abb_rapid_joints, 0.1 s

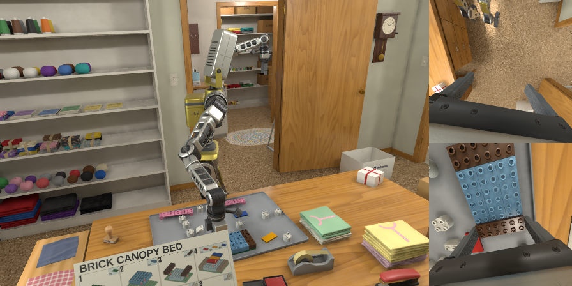R joints -43 45 59 60 -120 79 -80, 33 -705 39, 0 0 -100, 30 -96 0, 95. L joints -14 138 35 80 136 -106 19, 385 337 567, 0 0 -100, 0 100 0, 110. Torso joints 469. Base. Camera 48 -1600 795, -1 94 -35, 100 -1 -4
T_ROB_R: MoveAbsJ [-43.1,45.1,58.5,59.6,-119.8,79.1,-80.5], vmax, fine, tool0;
T_ROB_R: g_MoveTo 94.7;
T_ROB_L: MoveAbsJ [-14.4,138.3,34.7,80.5,135.6,-106.3,18.9], vmax, fine, tool0;
T_ROB_L: g_MoveTo 110.0;
Set_torso [469.4];
Set_base [0.0,0.0,0.0];

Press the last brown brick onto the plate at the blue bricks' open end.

T_ROB_R: MoveAbsJ [-43.2,45.2,58.5,59.5,-119.7,79.0,-80.9], vmax, fine, tool0;
T_ROB_R: g_MoveTo 85.8;
Set_base [0.2,-0.2,0.0];
